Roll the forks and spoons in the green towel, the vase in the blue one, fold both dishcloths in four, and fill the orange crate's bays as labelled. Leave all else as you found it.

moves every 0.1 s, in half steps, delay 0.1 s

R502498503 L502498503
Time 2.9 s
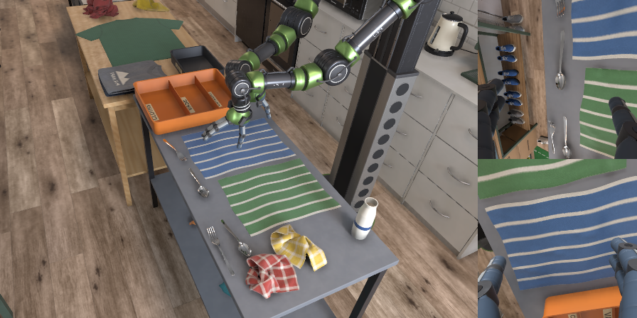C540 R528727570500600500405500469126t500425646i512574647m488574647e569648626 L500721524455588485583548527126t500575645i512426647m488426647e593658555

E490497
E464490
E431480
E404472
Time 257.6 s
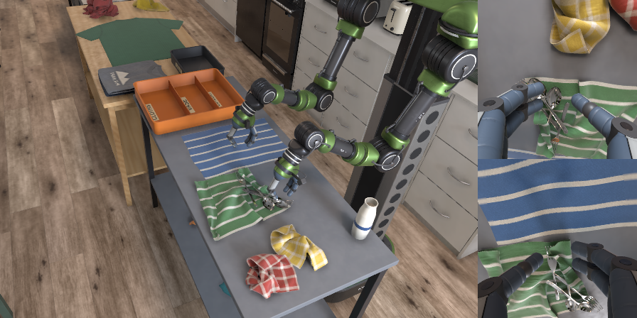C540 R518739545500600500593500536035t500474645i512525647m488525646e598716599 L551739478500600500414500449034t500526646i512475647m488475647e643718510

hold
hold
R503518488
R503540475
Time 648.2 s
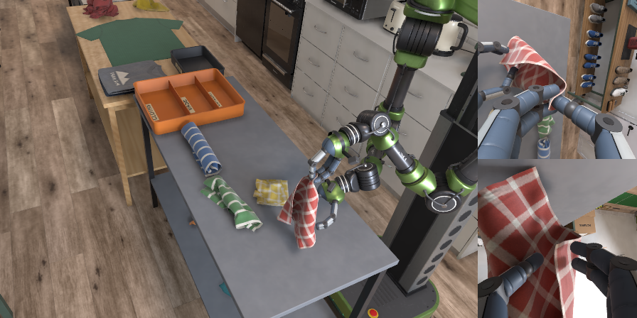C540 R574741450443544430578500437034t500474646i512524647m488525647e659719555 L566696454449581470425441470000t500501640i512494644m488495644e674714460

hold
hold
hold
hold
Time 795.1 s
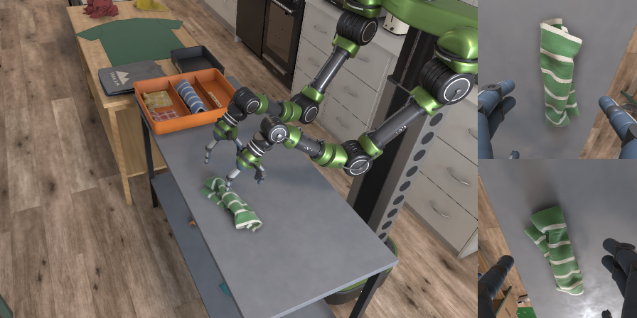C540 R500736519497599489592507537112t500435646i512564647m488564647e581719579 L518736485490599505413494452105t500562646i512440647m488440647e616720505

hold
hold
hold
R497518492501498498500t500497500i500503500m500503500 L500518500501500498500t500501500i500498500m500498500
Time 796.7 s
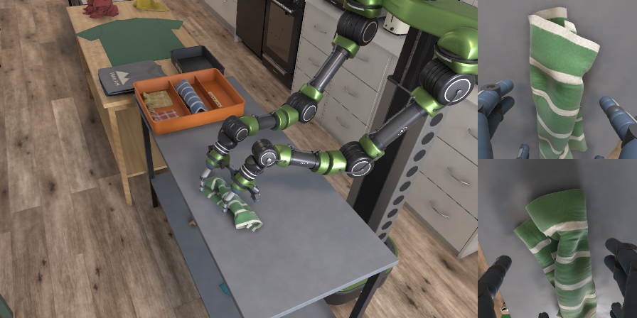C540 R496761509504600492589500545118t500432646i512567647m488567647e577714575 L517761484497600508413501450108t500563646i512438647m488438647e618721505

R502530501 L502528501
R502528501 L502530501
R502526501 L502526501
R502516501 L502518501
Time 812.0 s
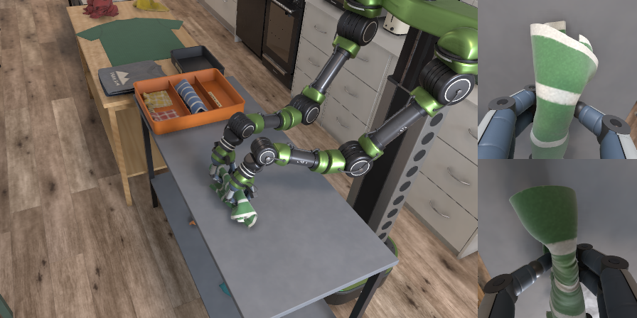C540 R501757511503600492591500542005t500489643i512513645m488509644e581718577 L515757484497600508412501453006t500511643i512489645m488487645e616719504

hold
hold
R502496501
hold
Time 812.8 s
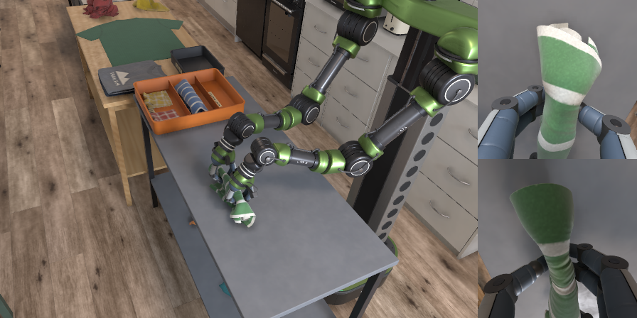C540 R501757511503600492591500542005t500489643i512513645m488509644e581718577 L515757484497600509412501453004t500511643i512493644m488486645e616719504

hold
hold
hold
hold
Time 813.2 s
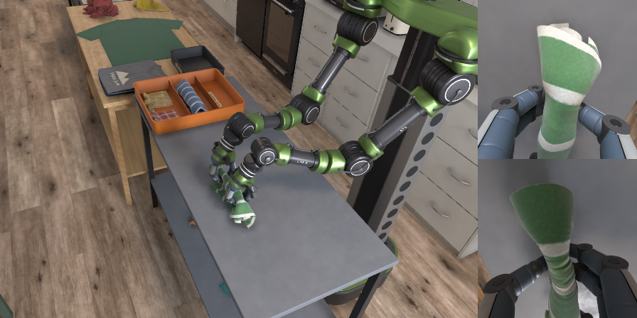C540 R501757511503600492591500542005t500489643i512513645m488509644e581718577 L515757484497600508412501453004t500511643i512493644m488487645e616719504

hold
hold
hold
hold
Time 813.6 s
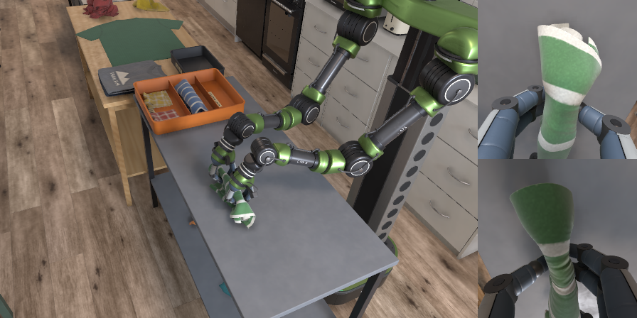C540 R501757511503600492591500542005t500489643i512513645m488509644e581718577 L515757484497600508412501453004t500511643i512493644m488487645e616719504

hold
hold
R505482503 L504482502499500502500
R509466504 L505468503
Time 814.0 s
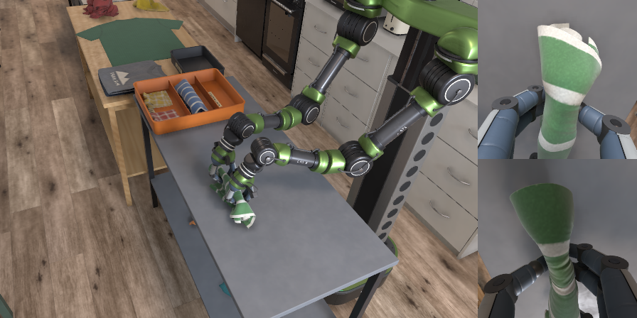C540 R501757511503600492591500542005t500489643i512513645m488509644e581718577 L515757484497600508412501453004t500511643i512493644m488486645e616719504

R511454505498500499500 L509456504499502502500
R513452506 L509452504
R513452506 L509452504497502501500
R513452506500500500500 L509452504
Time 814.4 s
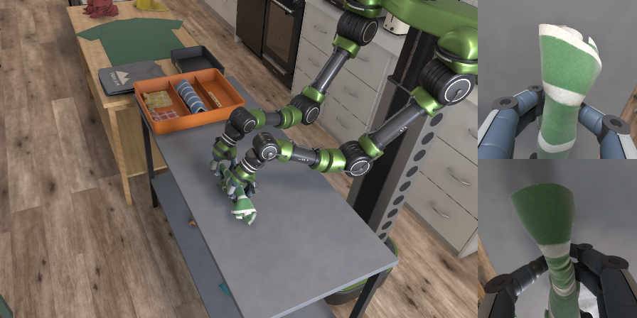C540 R502751511504600492591500542005t500489643i512513645m488509644e581718577 L516751484496600509411501454004t500511643i512493644m488487645e616719504

R511452505 L508452506
R511452505 L508454506500502500500
R515454507501500498500 L512454508
R520454509 L516454508
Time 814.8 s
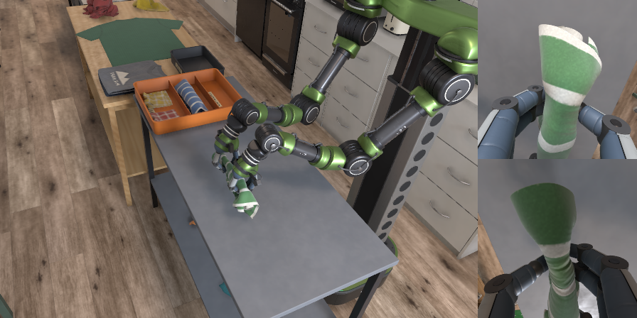C540 R504743512503600491591500541005t500489643i512513645m488508644e581717576 L518743485497600508411501455004t500511643i512493644m488486645e615718504

R525456512500500500500 L524456511
R533458515 L529458513
R540460519500500500500 L535460519497500501500
R544462520 L539460520
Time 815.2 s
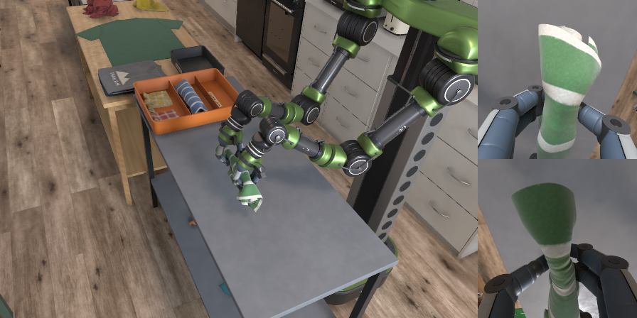C540 R508736514504600492591500541005t500489643i512513645m488508644e581718576 L521736486497600509410501456004t500511643i512493644m488486645e615719504

R545462521t500521489 L543462522
R545462521 L544464520
R545466521 L544466520500500500500
R547468522 L545470523
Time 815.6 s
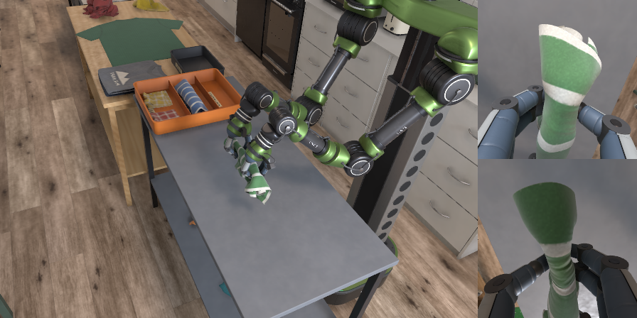C540 R515729517503600492591500541005t500489643i512513645m488508644e584720577 L528729490496600508410500456004t500511643i512494644m488486645e617721505

R549476523 L546476524
R551482524 L548482525
R553488524 L550488525
R552492526 L552492526
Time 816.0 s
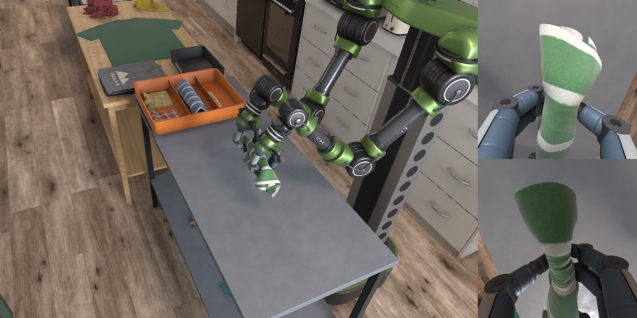C540 R523725521503600491591500540005t500488643i512513645m488508644e588723579 L536725493497600508410501456004t500511643i512494644m488486645e621723507

R552494526 L552494526
R553494524 L553496524
R553494524 L553496524
R554496525 L554496525
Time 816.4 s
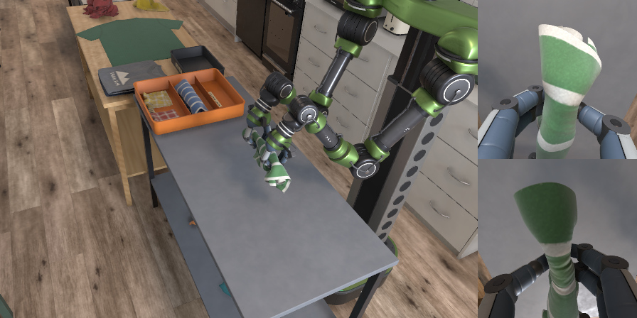C540 R532724525503600491591500540005t500488643i512513645m488508644e593726582 L545724498497600508410500456004t500511643i512494644m488486645e626726509

R553494524 L554496527
R550494525 L550496525
R536496517 L534498516
L518498508
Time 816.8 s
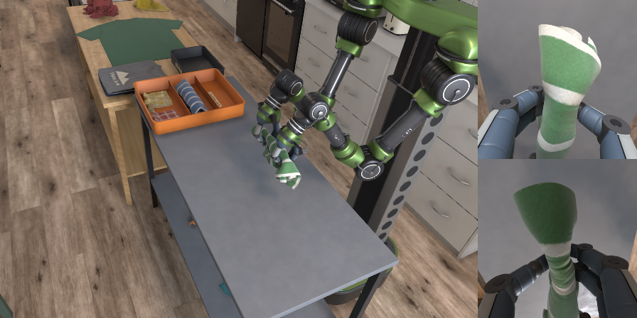C540 R541723529504600491591500540005t500488643i512513645m488508644e598729585 L554723502497600508410500456004t500511643i512494644m488486645e632730511

R505498503
hold
hold
hold
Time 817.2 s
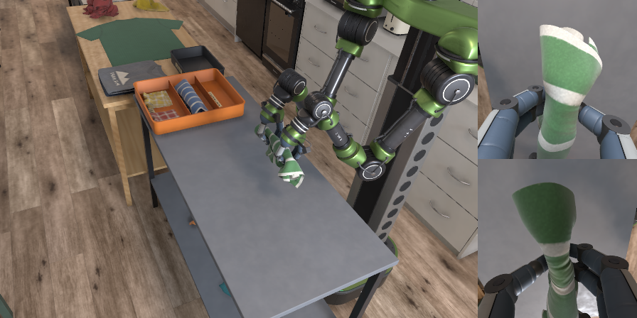C540 R543723530504600492591500541005t500488643i512513645m488508644e599730585 L556723503497600508410501456004t500511643i512494644m488487645e633730511

hold
hold
hold
R507486503499500502500 L505488503498498504500
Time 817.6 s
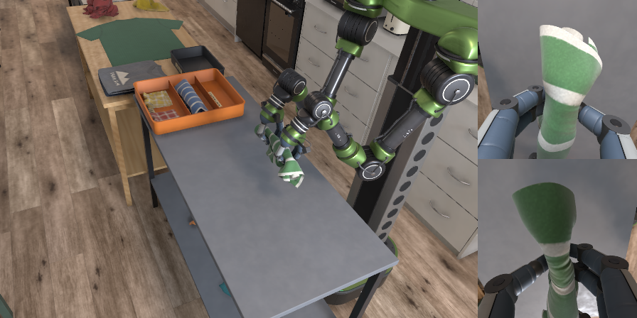C540 R543723530504600492591500541005t500488643i512513645m488508644e599730585 L556723503497600508410501456004t500511643i512494644m488487645e633730511

R513474506497500505500 L511476505497498505500
R516466508497500507500 L515468507497498507500
R516466508497500507500 L515466509494500508500
R516464508497500507500 L514466509494500508500
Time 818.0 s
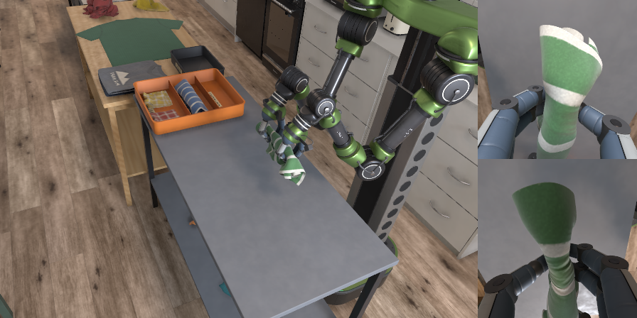C540 R544720531501600491592502540005t500488643i512513645m488508644e599730585 L557720503495600508410498456004t500511643i512494644m488486645e632730512

R515466507497500505500 L513468506495498506500
R512476503 L509476504497498505500
hold
hold
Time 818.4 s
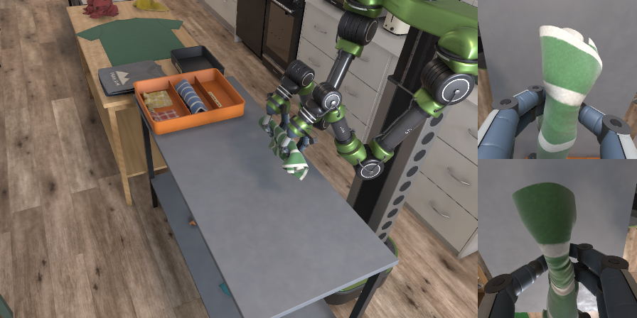C540 R546715532498599489592506540005t500488643i512513645m488508644e599729584 L559715504491599505410494456004t500511643i512494644m488486645e632730512

hold
hold
hold
hold
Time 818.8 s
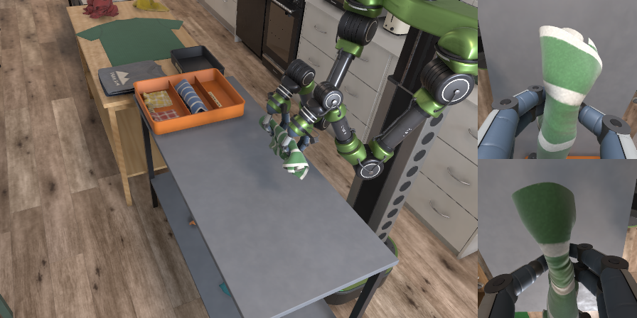C540 R547715532498599489592506540005t500488643i512513645m488508644e599729583 L559714504490599505410494456004t500511643i512494644m488486645e631730512

hold
B500499500
B500497500
B500496500
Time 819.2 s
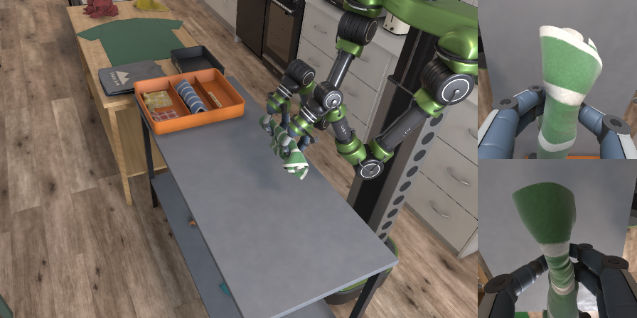C540 R547715532498599489592506540005t500488643i512513645m488508644e599729584 L559714504490599505410494456004t500511643i512494644m488486645e631730513

B500495500
B500494500
B500492500
B500491500
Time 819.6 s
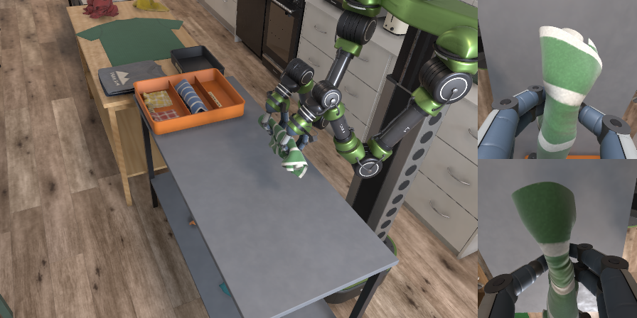C540 R546715534498599489592506540005t500488643i512513645m488508644e598729586 L559714506490599505410494456004t500511643i512494644m488486645e631730514

B500491500
B500491500
B500490500
B500490500
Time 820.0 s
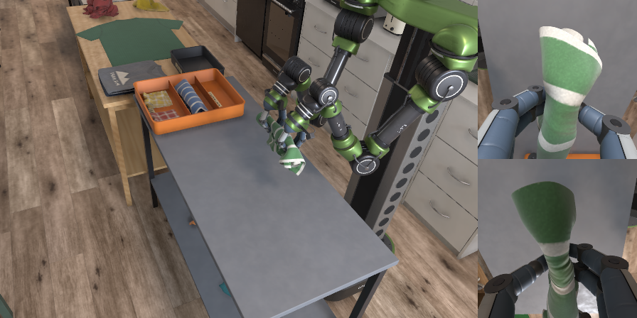C540 R544715538498599489592506540005t500488643i512513645m488508644e596729589 L557714510490599505410494456004t500511643i512494644m488486645e629730518

B500490500
B500490499
B500490499
B500490500
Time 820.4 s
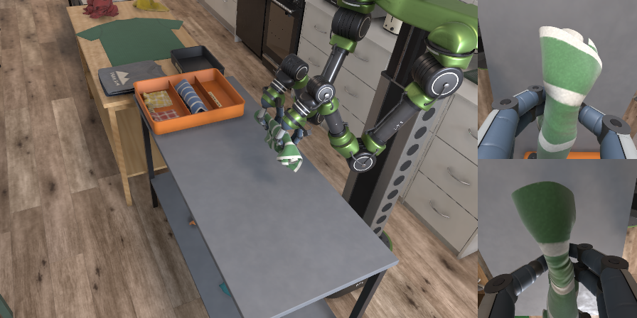C540 R542715542498599489592506540005t500488643i512513645m488508644e594729593 L555714514490599505410494456004t500511643i512494644m488486645e627730522

B500491500
B500492500
B500493500
B500494500
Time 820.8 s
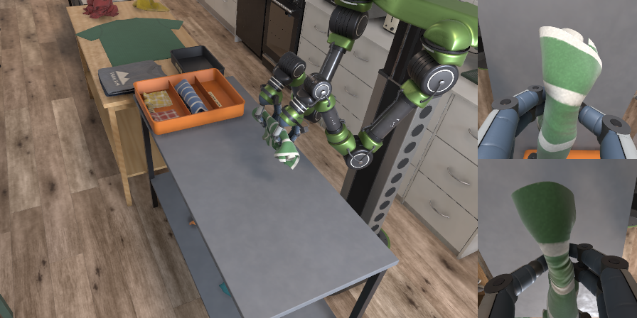C540 R540715546498599489592506539005t500488643i512513645m488508644e593729597 L553714518490599505410494456004t500511643i512494644m488486645e625730526

B500495500
B500496500
hold
hold
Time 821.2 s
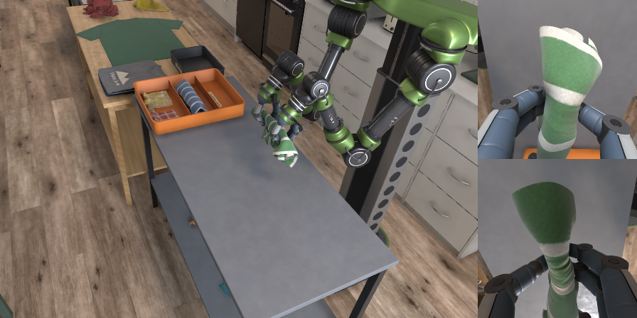C540 R539715548498599489592506539005t500488643i512513645m488508644e592729599 L552714520490599505410494456004t500511643i512494644m488486645e624730528

B500499500
B500498500
B500497500
B500496500
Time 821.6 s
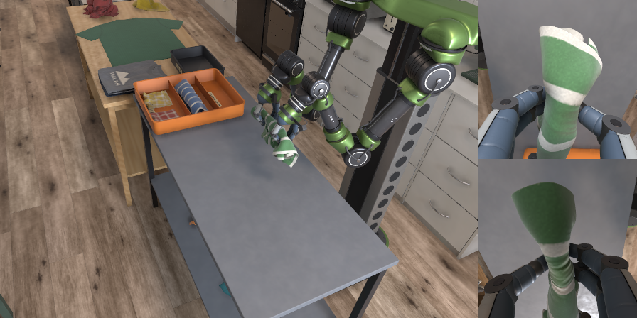C540 R539715548498599489592506539005t500488643i512513645m488508644e591729600 L552714520490599505410494456004t500511643i512494644m488486645e624730528

B500494500
B500493500
B500492500
B500491500
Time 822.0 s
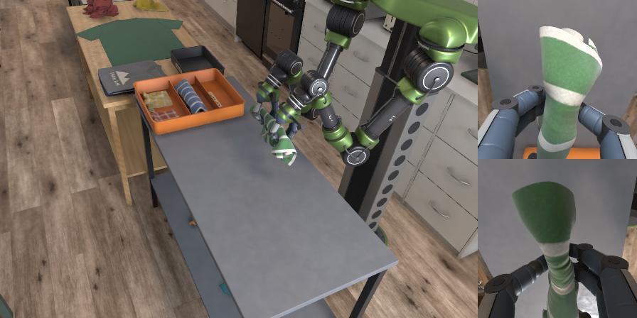C540 R538715550498599489592506539005t500488643i512513645m488508644e590729602 L551714522490599505410494456004t500511643i512494644m488486645e623730531

B500490500
B500490500
B500490500
B500490499
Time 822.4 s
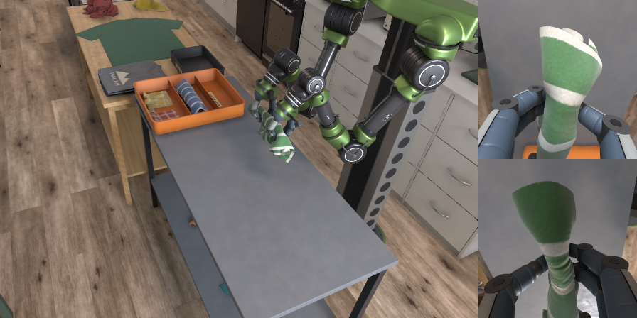C540 R536715554498599489592506539005t500488643i512513645m488508644e589729605 L549714526490599505410494456004t500511643i512494644m488486645e621730534

B501490499
B501490500
B500490500
B500491500
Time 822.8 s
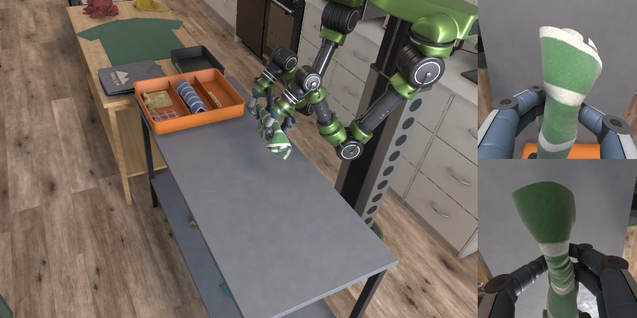C540 R534715558498599489592506539005t500488643i512513645m488508644e587729610 L547714530490599505410494456004t500511643i512494644m488486645e619730538

L503498503 B500492500
B500493500
B500494500
B500495500
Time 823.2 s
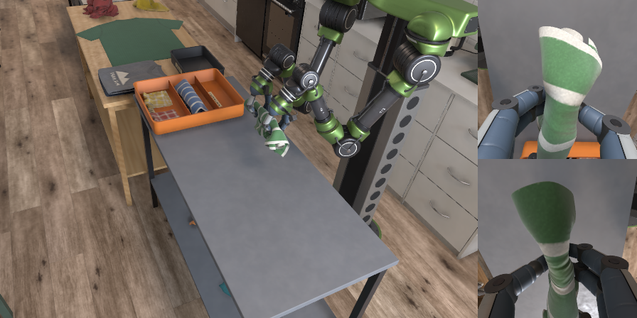C540 R533715562498599489592506539005t500488643i512513645m488508644e585729613 L546714534490599505410494456004t500511643i512494644m488486645e618730542

B500496500
hold
hold
B500499500
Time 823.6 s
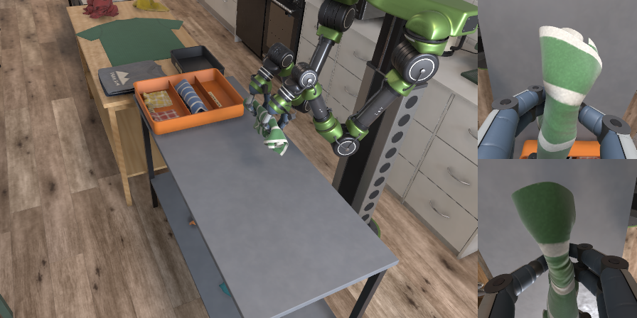C540 R532715563498599489592506539005t500488643i512513645m488508644e584729614 L545714536490599505410494456004t500511643i512494644m488486645e617730543

B500498500
B500497500
B500496500
B500494500
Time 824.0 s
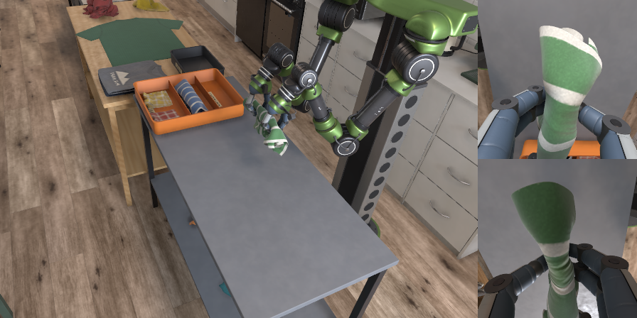C540 R532715563498599489592506539005t500488643i512513645m488508644e584729615 L545714536490599505410494456004t500511643i512494644m488486645e617730544

B500493500
B500492500
B500491500
B500490500
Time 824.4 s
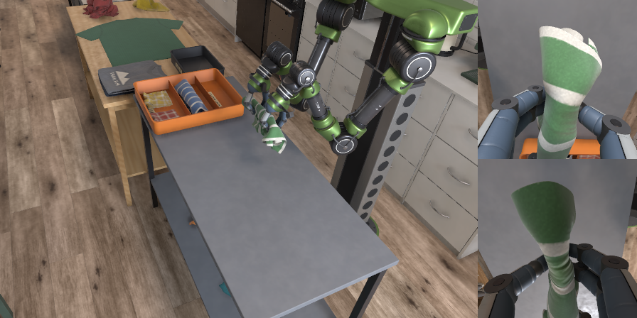C540 R531715566498599489592506539005t500488643i512513645m488508644e583729618 L544714539490599505410494456004t500511643i512494644m488486645e616730547

B500490500
B500490499
B500490499
B500490500
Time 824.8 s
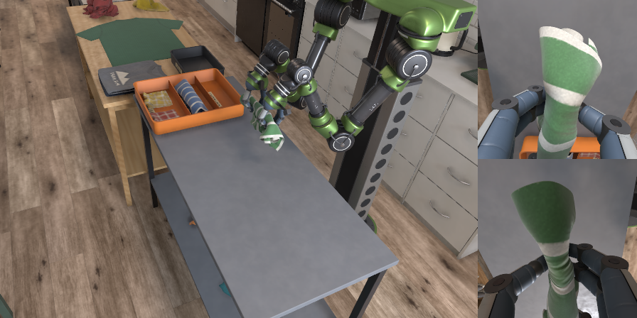C540 R529715571498599489592506539005t500488643i512513645m488508644e581729622 L542714543490599505410494456004t500511643i512494644m488486645e614730551

B500490500
B500490500
B500491500
B500492500
